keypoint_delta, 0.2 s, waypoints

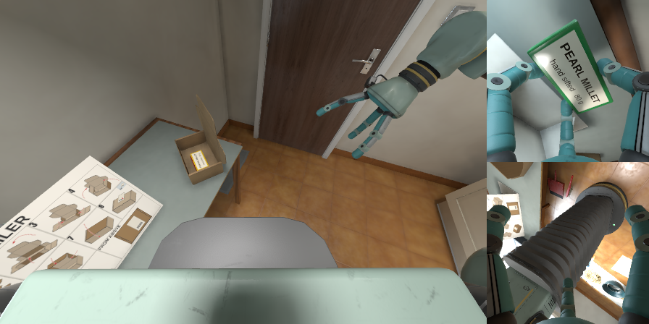R 271 305 322, -53 84 -10, 72 39 -58, 142, tips 0 -82 147, 71 41 147, -71 41 147. L -722 524 87, 0 100 0, -89 0 45, 68, tips 0 47 147, 33 -21 146, -33 -22 146. Base. Head 0 54. Camera 668, 0 81 59, 100 0 0

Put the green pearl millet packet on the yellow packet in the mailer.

R501501500500499500500499500t500500500i500500500m500500500 L528491575510500487490500513t500488499i496511498m501506499 B500500500 E499500
